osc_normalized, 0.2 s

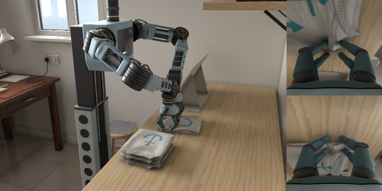R 360 -78 841, 0 0 -100, -100 -5 0, 19, tips 19 -16 131, 19 19 131, -19 31 131, -19 -23 131. L 350 98 841, 0 -1 -100, -100 -5 0, 27, tips 19 20 131, 19 -23 131, -19 -21 131, -19 19 131. Base. Camera 676 -1345 1483, -31 89 -34, 95 33 -2

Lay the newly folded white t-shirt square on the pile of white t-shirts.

[0.008, 0.000, 0.000, 0.000, 0.000, 0.000, 0.82, 0.000, 0.020, 0.000, 0.000, -0.018, 0.000, 0.000, 0.000, 0.000, 0.000, 0.000, 0.000, 0.008, 0.000, 0.000, 0.000, 0.000, 0.000, 0.86, 0.000, -0.015, 0.000, 0.000, 0.012, 0.000, 0.000, -0.025, 0.000, 0.000, -0.018, 0.000, 0.000, 0.000, 0.000]
